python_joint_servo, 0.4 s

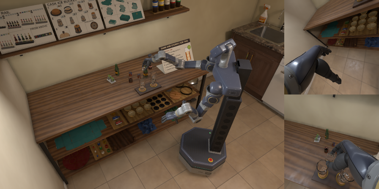R joints 10 79 -44 69 17 -95 86, 696 -118 261, 40 29 -87, 65 -76 5, 16, tips 16 26 124, 15 68 125, 7 45 63, -10 43 56, -22 42 51. L joints -5 20 45 128 13 -115 -35, 380 313 62, 0 -4 -100, -100 4 -1, 96, tips 15 12 123, 21 -106 124, 4 -106 125, -13 -107 122, -28 -104 102. Torso joints 552. Base. Camera 319 1398 1328, 19 -72 -67, -97 -23 -3
right.servo_j([0.182, 1.385, -0.767, 1.202, 0.301, -1.663, 1.505])
right.gripper.move(0.016)
right.move_thumb(0.016, 0.026, 0.124)
right.move_index(0.015, 0.068, 0.125)
right.move_middle(0.007, 0.045, 0.063)
right.move_ring(-0.010, 0.043, 0.056)
right.move_little(-0.022, 0.042, 0.051)
left.servo_j([-0.088, 0.357, 0.791, 2.232, 0.236, -2.010, -0.603])
left.gripper.move(0.096)
left.move_thumb(0.015, 0.012, 0.123)
left.move_index(0.021, -0.106, 0.124)
left.move_middle(0.004, -0.106, 0.125)
left.move_ring(-0.013, -0.107, 0.122)
left.move_little(-0.028, -0.104, 0.102)
torso.move(0.552)
base.move(0.000, 0.000, 0.000)

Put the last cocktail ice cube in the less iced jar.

right.servo_j([0.184, 1.385, -0.766, 1.208, 0.301, -1.666, 1.506])
right.gripper.move(0.001)
right.move_thumb(0.017, 0.037, 0.122)
right.move_index(0.016, 0.058, 0.123)
right.move_ring(-0.011, 0.043, 0.056)
right.move_little(-0.021, 0.042, 0.051)
left.servo_j([-0.089, 0.355, 0.792, 2.236, 0.238, -2.011, -0.602])
base.move(0.019, 0.022, -0.026)
